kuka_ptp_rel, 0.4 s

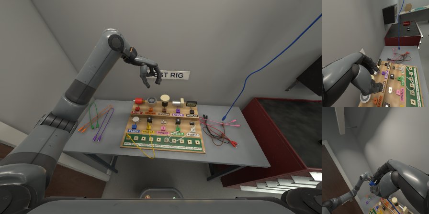R joints 39 81 25 82 147 -95 33, 420 -344 665, -35 84 -41, 85 47 24, 7, tips 16 34 123, 24 58 124, 6 57 125, -13 42 57. L joints 52 37 -22 105 83 -90 12, 551 38 335, -28 -20 -94, -58 81 0, 37, tips 17 -20 123, 26 -73 125, 6 -73 125, -13 -40 67. Torso joints 750. Base. Head 0 49. Camera 129 0 642, 66 0 -75, 0 -100 0

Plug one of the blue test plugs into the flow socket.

R: PTP_REL {A1 2.96, A2 0.44, A3 -1.84, A4 -1.15, A5 0.01, A6 -0.05, A7 0.91}
R: GRIP(0.0)
L: PTP_REL {A1 -0.01, A2 0.01, A3 0.01, A4 0.05, A5 0.00, A6 -0.01, A7 0.03}
L: GRIP(36.4)
